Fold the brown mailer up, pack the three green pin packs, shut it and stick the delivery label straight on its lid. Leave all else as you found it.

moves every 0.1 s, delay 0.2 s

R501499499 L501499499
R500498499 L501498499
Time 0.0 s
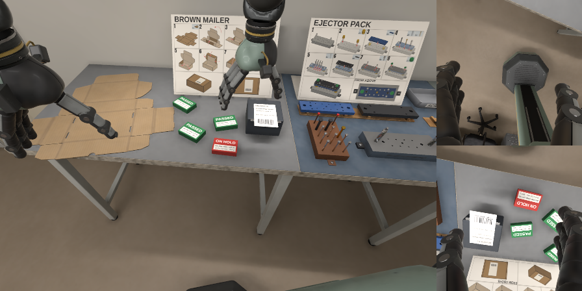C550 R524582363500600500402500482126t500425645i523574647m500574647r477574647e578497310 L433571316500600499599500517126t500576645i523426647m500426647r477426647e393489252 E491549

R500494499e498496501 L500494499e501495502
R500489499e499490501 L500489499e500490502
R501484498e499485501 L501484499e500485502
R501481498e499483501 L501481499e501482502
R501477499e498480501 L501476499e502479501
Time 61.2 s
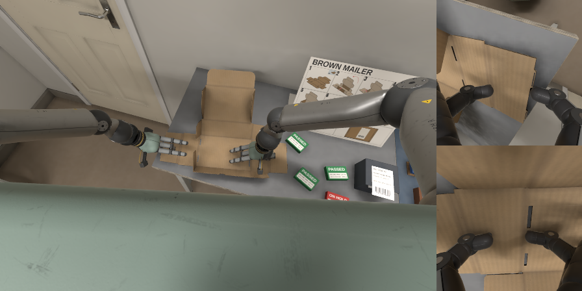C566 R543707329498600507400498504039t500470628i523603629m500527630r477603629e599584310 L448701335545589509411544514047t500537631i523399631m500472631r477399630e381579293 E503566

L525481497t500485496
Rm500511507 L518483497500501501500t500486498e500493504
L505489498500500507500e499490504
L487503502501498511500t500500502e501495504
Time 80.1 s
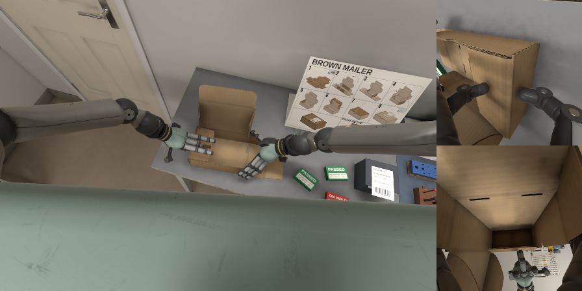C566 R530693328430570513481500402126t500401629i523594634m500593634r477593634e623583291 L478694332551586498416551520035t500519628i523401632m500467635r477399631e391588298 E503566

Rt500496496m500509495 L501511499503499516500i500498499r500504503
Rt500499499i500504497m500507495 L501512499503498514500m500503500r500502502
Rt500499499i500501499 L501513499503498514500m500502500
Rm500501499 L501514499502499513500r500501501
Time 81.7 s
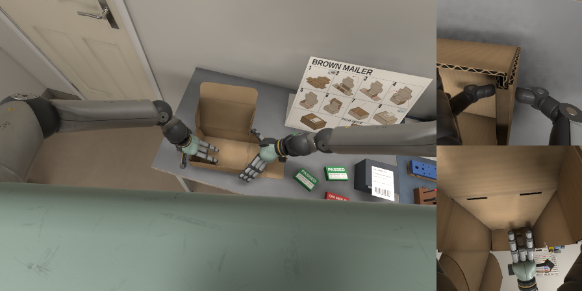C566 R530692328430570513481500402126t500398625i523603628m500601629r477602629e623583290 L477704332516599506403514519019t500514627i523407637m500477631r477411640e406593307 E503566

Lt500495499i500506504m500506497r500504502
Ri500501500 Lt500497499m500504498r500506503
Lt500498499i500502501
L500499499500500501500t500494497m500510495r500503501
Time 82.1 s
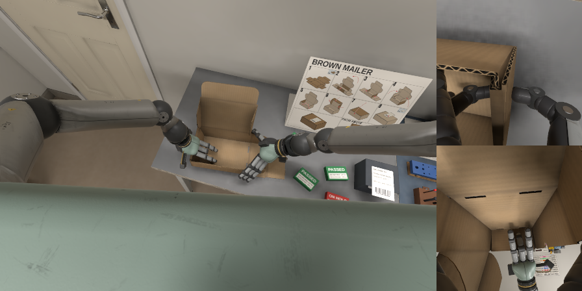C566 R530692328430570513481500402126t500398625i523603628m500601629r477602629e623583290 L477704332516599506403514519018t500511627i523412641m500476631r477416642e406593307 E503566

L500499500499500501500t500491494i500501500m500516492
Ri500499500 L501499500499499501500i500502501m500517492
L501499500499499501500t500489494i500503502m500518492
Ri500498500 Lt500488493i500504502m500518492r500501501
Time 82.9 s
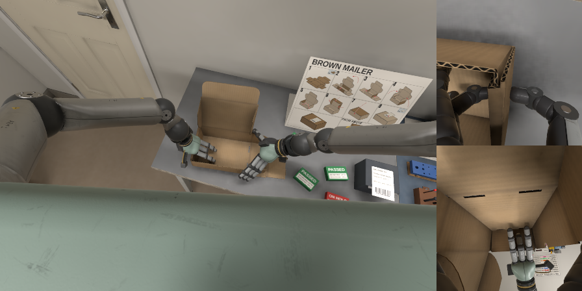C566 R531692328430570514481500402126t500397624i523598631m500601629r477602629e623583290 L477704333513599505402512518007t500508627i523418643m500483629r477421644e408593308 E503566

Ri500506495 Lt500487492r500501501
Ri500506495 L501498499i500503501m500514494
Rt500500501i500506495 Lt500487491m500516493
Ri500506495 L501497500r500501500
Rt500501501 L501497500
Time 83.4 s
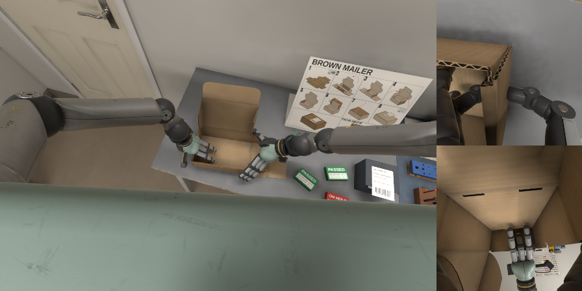C566 R531692328430570514481500402126t500397624i523600630m500601629r477602629e623583290 L477704333513599505402512518005t500505627i523422645m500483630r477422645e408593308 E503566

Ri500504496
L501498499
R499500498t500502501i500503497
Lt500487489
Rt500502501 Lt500489491m500514494
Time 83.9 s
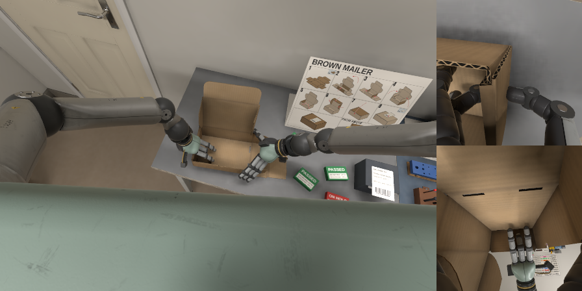C566 R531692328430570514481500402126t500397624i523602628m500601629r477602629e623583290 L477703333513599505402512518005t500505627i523423645m500483631r477423645e408593308 E503566

Rt500501501i500503497 Lt500496497m500506498
Lt500501500m500501500
Lm500499500
Lt500501500
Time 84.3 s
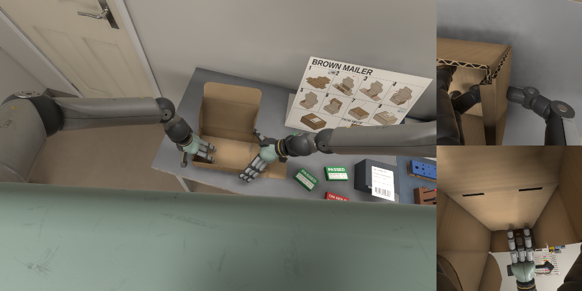C566 R530692328430570514481500402126t500398625i523603628m500601629r477602629e623583290 L477703333513599505402512518005t500505628i523423645m500482631r477423645e408593308 E503566

Ri500502498 Lt500501499m500499499
Rt500501501i500501499 Lt500502499m500498499
Ri500500499 Lt500509500i500493497m500493500r500493497
Ri500499500 Lt500516500i500484491r500484491
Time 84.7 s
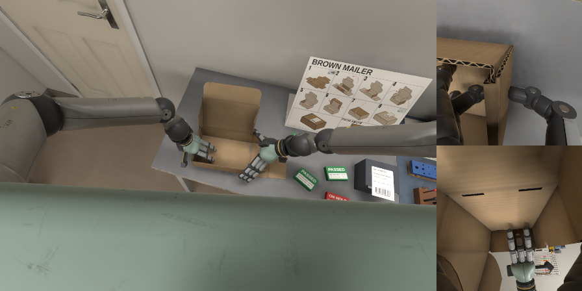C566 R530692328430570514481500402126t500398625i523603628m500601629r477602629e623583290 L478703333514599505402512518009t500508628i523423645m500481631r477423645e407593308 E503566

Ri500501499 Lt500514501i500483491m500496500r500483491
Lt500509501i500484490m500500499r500485490
Ri500504497 Lt500503501i500489492m500502500r500489492
Li500493494m500503500r500493494
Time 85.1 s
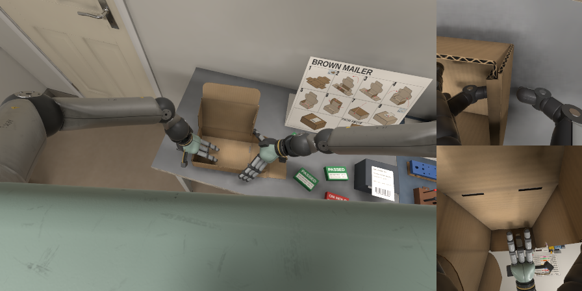C566 R530692328430570514481500402126t500397625i523601629m500601629r477602629e623583290 L478703333514599505402512518028t500521628i523405636m500475631r477406636e407593308 E503566

Lm500503500r500495496
L500499499i500497497m500503500
Li500497497r500498498
L500497499
L502491500501500503500i500496496e506494507
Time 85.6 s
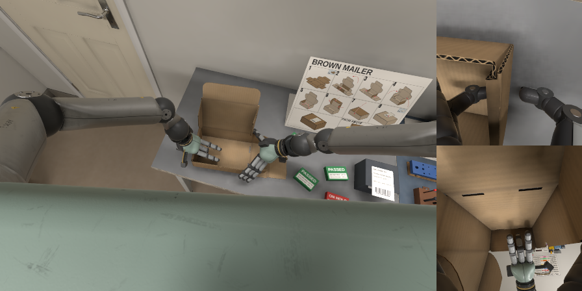C566 R530692328430570514481500402126t500397625i523603628m500601629r477602629e623583290 L478703333513599505402512518026t500522629i523400631m500478630r477398630e407593308 E503566

L504482500501500505500r500497497
L504470500501499507500i500497497r500497498
L500462498501499508500
L492470500501500506500
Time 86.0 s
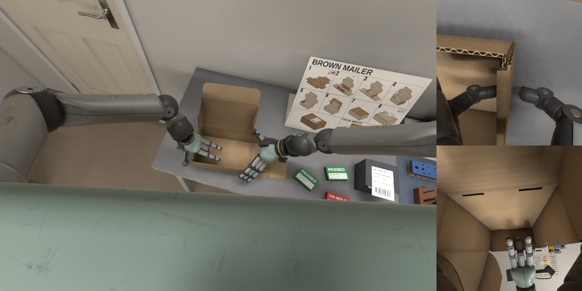C566 R531693328430570514481500402126t500397625i523603628m500601629r477602629e623583290 L479699333510599506402509518025t500522629i523400631m500480631r477400632e409591310 E503566

L484485500i500497498
Rt500501502 L486499500500500501500
Ri500499500 L494508500i500497497
L499511499
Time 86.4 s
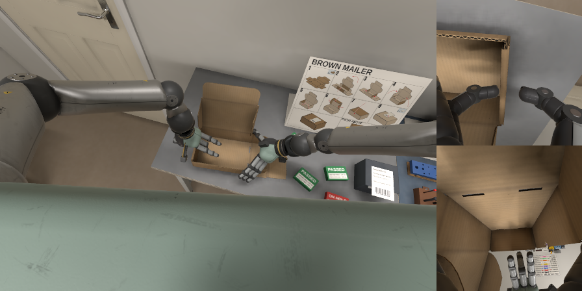C566 R530693328430570514481500402126t500397625i523603628m500601629r477602629e622583290 L474687333502600507402500518024t500522629i523399631m500480631r477398629e408585312 E503566

L500509499i500499499
Ri500503498 L499508499
Ri500504497 Lm500498504
Lm500497506
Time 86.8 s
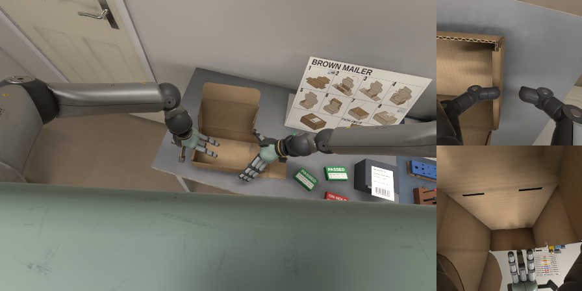C566 R530693328430570514481501402126t500397625i523599631m500601629r477602629e623583291 L474690334502600507402501518022t500522629i523397629m500482627r477398629e408587312 E503566

Lm500496507
Rt500502501i500501500 Lm500495508
Rt500503501i500500501
Ri500499501 Lm500494508
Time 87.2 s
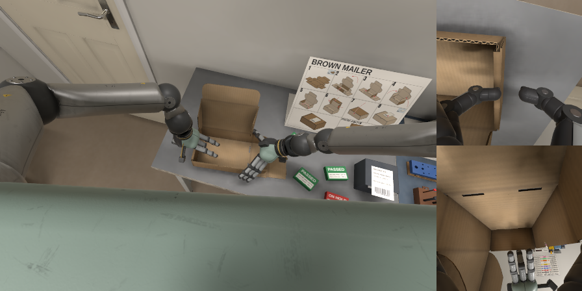C566 R530693328430570514481501402126t500397625i523603628m500601629r477602629e622583291 L475690334503600507402501518021t500521629i523397629m500483627r477398629e408587312 E503566

Ri500499500 Lm500493508
Ri500498500 Lm500492509
Rt500499500
Lm500491509
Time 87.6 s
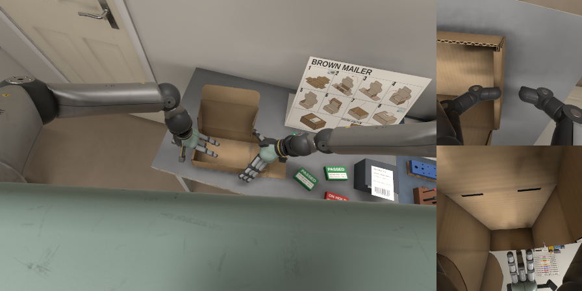C566 R530693328430570513481500402126t500399626i523602629m500601629r477602629e622583291 L475690334503600507402501518021t500521629i523397629m500482628r477398629e408587313 E503566

Ri500503498 L497502499
L497492498500499502500m500490509
L501490495
L509495490m500494503e508498505
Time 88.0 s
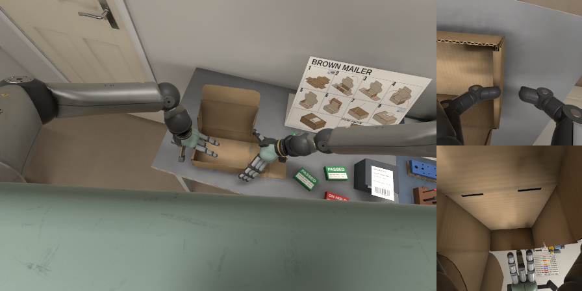C566 R530693328430570514481500402126t500398625i523601630m500601629r477602629e622583291 L474689334502600507402501518024t500521629i523397629m500480632r477398629e408586313 E503566

R504496498 L511504489500500499500m500502497
R513493498500499500500 L508514493500500498500m500506494
R519490498t500500499 L502523496500500497500m500506494
R520487498500499499500 L500526498500500496500m500504496
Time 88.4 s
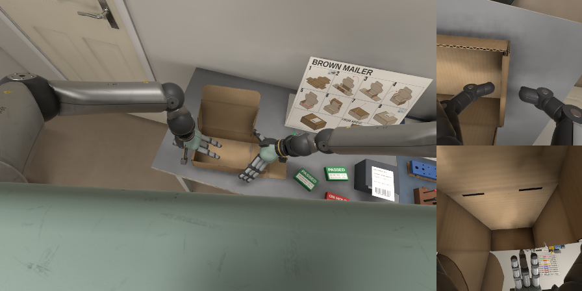C566 R532692327430570513481500402126t500398625i523603628m500601629r477602629e624582289 L477689330502600507401501517029t500522629i523397629m500475636r477398629e410587312 E503566

R521480497499499497500t500499499 L499527500499500496500
R522471497499499493500e516469495 L499527500499500496500
R522465496498500491500 L499521499500500497500
R522462495498500490500 L499509499
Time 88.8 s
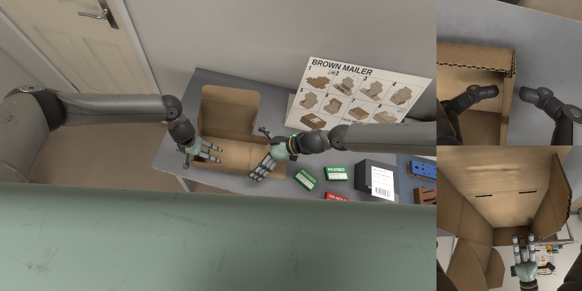C566 R542685327433573512483500402126t500398625i523603628m500601629r477602629e631572286 L478701330507600505402506517025t500522629i523397629m500480631r477398629e410593309 E503566

R518470495498500491500
R508485497
hold
L499500499500500499500
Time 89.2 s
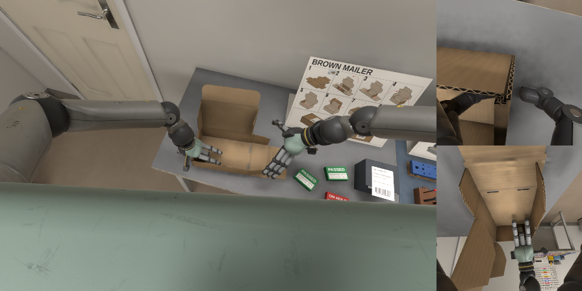C566 R550671326443581511482501402126t500398625i523603628m500601629r477602629e637562282 L478705330509599506402508517024t500522629i523397629m500480631r477398629e410594308 E503566

hold
hold
L500499499
hold
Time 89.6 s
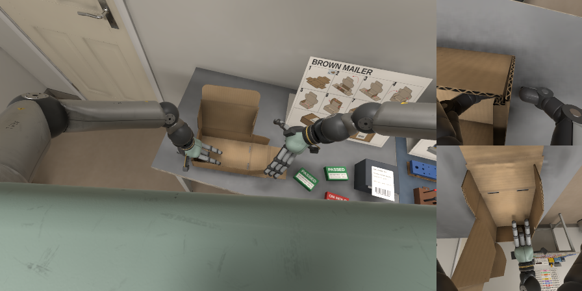C566 R550671326443581510483500402126t500398625i523603628m500601629r477602629e636562282 L478705330510599505402509517024t500522629i523397629m500480631r477398629e409594308 E503566

R499499498
hold
hold
hold
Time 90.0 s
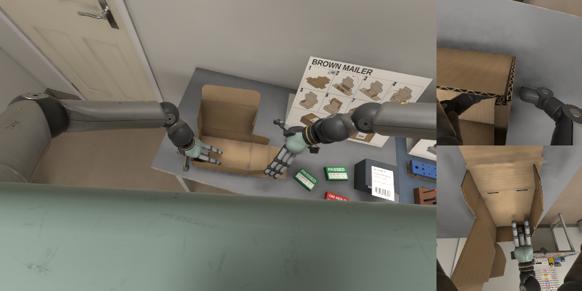C566 R550671325443581510483500402126t500398625i523603628m500601629r477602629e636562282 L478705330510599505402509517024t500522629i523397629m500480631r477398629e409594308 E503566

Rt500501501m500500501
Rt500507507m500494505
Rt500517514m500483512
Rt500522517i500500501m500475516r500499501
Rt500522515i500499501m500478512r500499502
Ri500500501m500486507
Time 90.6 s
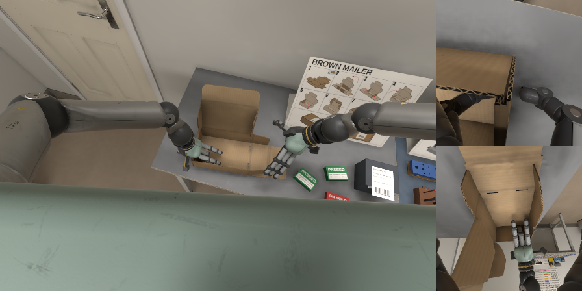C566 R550671325443581510483500402126t500405632i523603628m500592637r477602629e636562282 L478705330510599505402509517024t500522629i523397629m500480631r477398629e409594308 E503566

Rr500501500
hold
Rm500499501
R504499501498504498500t500505501m500495501 Lt500498500m500503500
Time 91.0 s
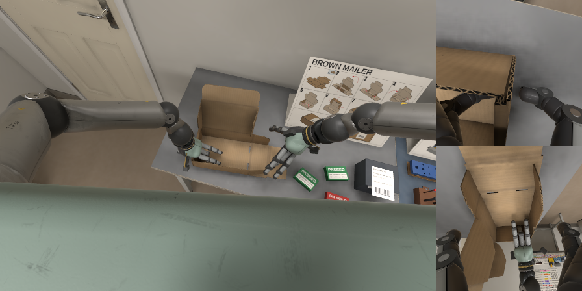C566 R550671325443581510483500402126t500423644i523603629m500575646r477602629e636562282 L478705330510599505402509517024t500522629i523397629m500480631r477398629e409594308 E503566

R513498505494512495500t500507500m500492500 Lt500496500m500505500
R518497508491518493500t500510500m500489500 Lm500505500
R519497508490520492500t500511500m500489500 Lt500496500m500505500
R520498508490521492500t500510500m500489500 Lt500496500m500505500
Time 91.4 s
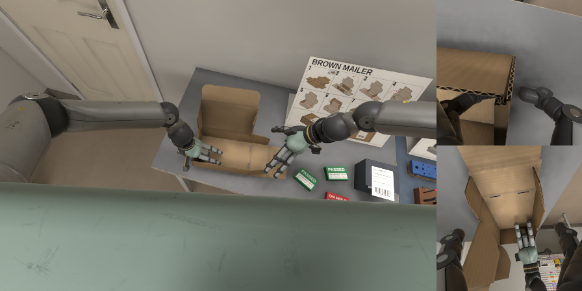C566 R554671327448585511471495404121t500429645i523603629m500568647r477603629e637560281 L478705330510599505402509517020t500520629i523397629m500483631r477398629e409594308 E503566

R520498509490521492500t500508500m500489500e496493508 Lm500505500
R519498509490520492500t500506500m500489500e494493511 Lt500496499m500501500
R519498509490520492500t500506500m500489500e493495512 Lt500496499m500499500
R517499511491520492500t500507500m500488497e491498514 L498500498t500496500
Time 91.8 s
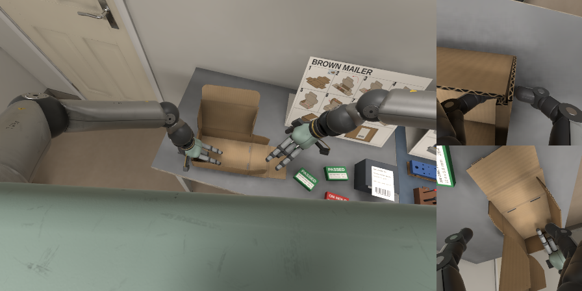C566 R563670331462592512442487420097t500440645i523603629m500555647r477603629e636558283 L478705330510599505402509517011t500516630i523397629m500488631r477398629e409594308 E503566

R515502513493520491500t500508499m500488492e488500517 L497499497500498500500t500496500
R511505515494521491500t500508499m500489488e484500522 L497499496500496500500t500496500
R508508518496521491500t500509500m500490487 L496499496500496500500t500496500
R506510521497521490500t500509497m500490491 L496500496500496500500t500499499m500505498
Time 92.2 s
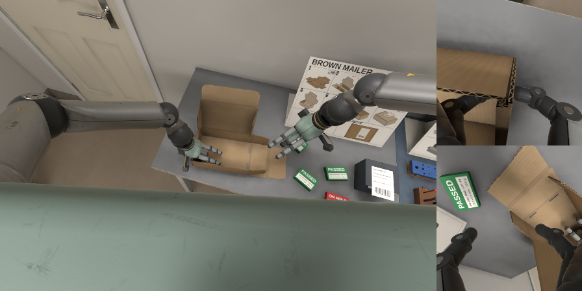C566 R571671336476596510421486440078t500446645i523603629m500542644r477602629e633557287 L477705329510599505402509516009t500513629i523397629m500486631r477398629e409594308 E503566

R504512521497521490500t500509493m500496495 L496499496500496500500t500495496i500505504m500513493r500505504
R503513522498522490500t500509490m500497498 L497500497500497501500t500490492i500506505m500521487r500506505
R503513522498522490500t500509487m500498499 L498502498501499503500t500489491i500506505m500520486r500506505
R504513523498522489500t500510489m500498500 L500503499501499504500t500488491i500506505m500520487r500506505
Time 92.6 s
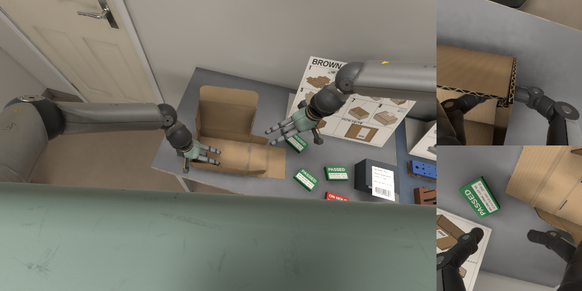C566 R574676346494599509404497473054t500458642i523603629m500530631r477602629e622561300 L476704328509599506401508509005t500510629i523399631m500488630r477400631e407595306 E503566

R504513523498521489500t500508496m500497499 L500504499500499504500t500488492i500506505r500506505
R502510517499516492500t500503503i500497503m500490497r500498502 L500504499500500503500i500507505m500520488r500507505
R500503508500507496500t500497502i500499500m500500501r500500499 Li500507504r500507504
Rt500500498m500502501 Li500507504r500506504
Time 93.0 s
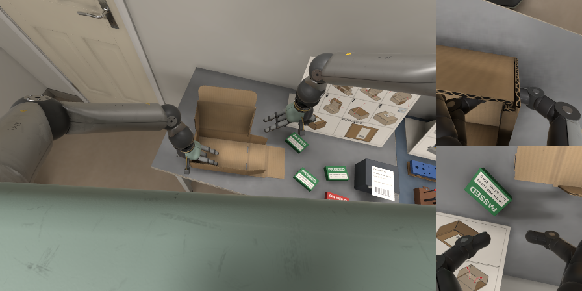C566 R576682357512599504401511505041t500469630i523603629m500527630r477602629e607567310 L476705328503600507400503509005t500511628i523406636m500488629r477406637e411595308 E503566

Rt500502497i500501499 Li500507504r500507504
Rt500499499m500501500 Li500507504r500507504
Rt500503499i500502499m500492497r500502499 Li500507504r500505503
Rt500502499i500504497m500501500 Lm500519489r500504502
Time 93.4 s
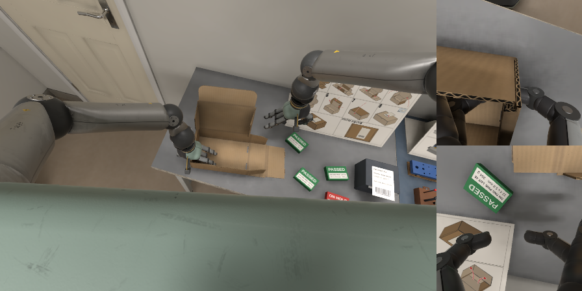C566 R576683358514599504401514509041t500469630i523599632m500527631r477599633e606567311 L476705328503600507400502509005t500511628i523414641m500488629r477414642e411595308 E503566

R500500500t500502499i500502498r500504496
Rr500503497 L500504499500499501500
R500499500
Ri500502498
